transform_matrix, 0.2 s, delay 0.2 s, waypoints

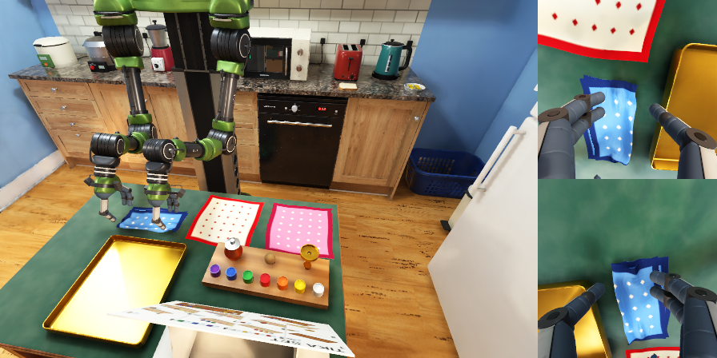R 581 -89 869, 0 0 -100, -100 3 0, 61, tips 0 -40 145, 12 38 147, -12 38 147. L 587 92 869, 0 0 -100, 100 0 0, 60, tips 0 39 146, 12 -38 147, -12 -38 147. Base. Camera 1140 531 1534, -77 -12 -63, -16 99 0
right matrix: -0.031 -1.000 -0.003 0.581 -1.000 0.031 0.001 -0.089 -0.001 0.003 -1.000 0.869; gripper: 0.061; thumb: 0.000 -0.040 0.145; index: 0.012 0.038 0.147; middle: -0.012 0.038 0.147
left matrix: -0.004 1.000 -0.005 0.587 1.000 0.004 0.001 0.092 0.001 -0.005 -1.000 0.869; gripper: 0.060; thumb: 0.000 0.039 0.146; index: 0.012 -0.038 0.147; middle: -0.012 -0.038 0.147
base: 0.000 0.000 0.000

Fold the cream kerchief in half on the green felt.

right matrix: -0.031 -1.000 0.002 0.556 -1.000 0.031 0.001 -0.089 -0.001 -0.002 -1.000 0.879; gripper: 0.076; thumb: 0.000 -0.048 0.145; index: 0.012 0.047 0.147; middle: -0.012 0.047 0.147
left matrix: -0.005 1.000 -0.014 0.561 1.000 0.005 0.002 0.092 0.002 -0.014 -1.000 0.879; gripper: 0.075; thumb: 0.000 0.048 0.146; index: 0.012 -0.047 0.147; middle: -0.012 -0.046 0.147
base: 0.000 0.000 -0.001
